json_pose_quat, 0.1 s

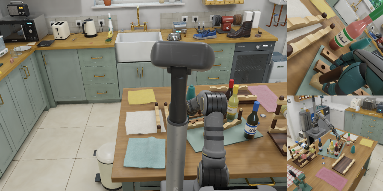R 571 9 68, 4 -3 -100, 100 2 4, 30, tips 13 18 104, 20 61 105, 7 61 105. Base. Camera -539 232 908, 86 2 -51, 0 -100 -4
{"arm": {"position": [0.571, 0.009, 0.068], "rotation": [0.026, 0.699, 0.715, 0.002], "gripper": 0.030, "thumb": [0.013, 0.018, 0.104], "index": [0.020, 0.061, 0.105], "middle": [0.007, 0.061, 0.105]}, "base": [0.000, 0.000, 0.000]}

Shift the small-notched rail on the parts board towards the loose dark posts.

{"arm": {"position": [0.571, 0.007, 0.099], "rotation": [0.027, 0.697, 0.716, 0.002], "gripper": 0.031, "middle": [0.006, 0.061, 0.105]}}
